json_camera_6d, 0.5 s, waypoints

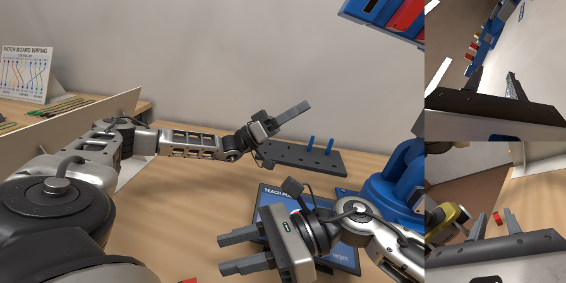R 23 187 314, -95 30 10, -3 -40 92, 38. L 211 -79 438, 78 -48 -41, 41 -11 91, 51. Base. Head 50 30. Camera 427, 0 -87 -50
{"right": {"position": [0.023, 0.187, 0.314], "rotation": [-0.319, -0.865, -0.388, -0.028, -0.400, 0.916], "gripper": 0.038}, "left": {"position": [0.211, -0.079, 0.438], "rotation": [0.480, 0.871, -0.107, 0.408, -0.114, 0.906], "gripper": 0.051}, "base": [0.000, 0.000, 0.000], "head": [0.872, 0.523]}

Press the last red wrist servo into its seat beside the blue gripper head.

{"right": {"position": [-0.007, 0.231, 0.327], "rotation": [-0.480, -0.700, -0.529, -0.225, -0.484, 0.845], "gripper": 0.038}, "left": {"position": [0.211, -0.079, 0.438], "rotation": [0.480, 0.871, -0.107, 0.408, -0.114, 0.906], "gripper": 0.051}, "base": [0.000, 0.000, 0.000], "head": [0.872, 0.522]}
